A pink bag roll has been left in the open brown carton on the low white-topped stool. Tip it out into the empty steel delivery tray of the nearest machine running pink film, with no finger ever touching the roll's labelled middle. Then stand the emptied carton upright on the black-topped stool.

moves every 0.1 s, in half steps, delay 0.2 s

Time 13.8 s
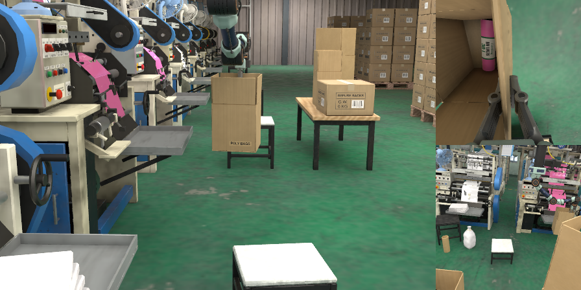C512 R528562926499600497519503598003e517521851

B543504506
B540503506
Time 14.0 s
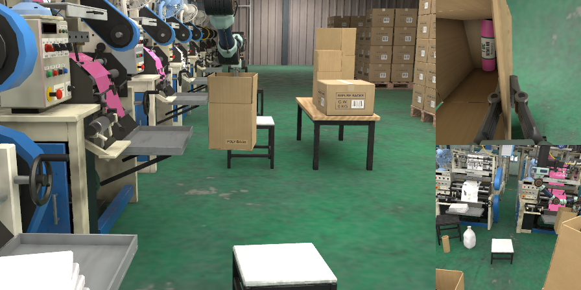C512 R524562934499600497518503598003e513521862

B535502505
B531502505
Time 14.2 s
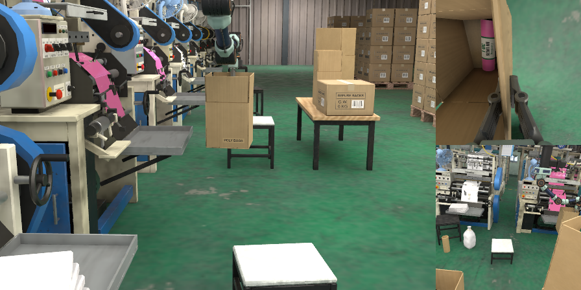C512 R519563946499600497517503599003e510521871

B527502504
B523502503
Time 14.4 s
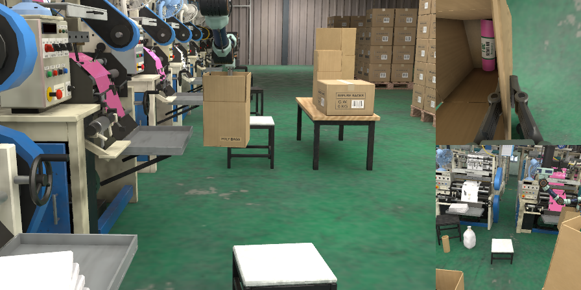C512 R516562953499600497516503599003e507521879

B518502502
B513501502
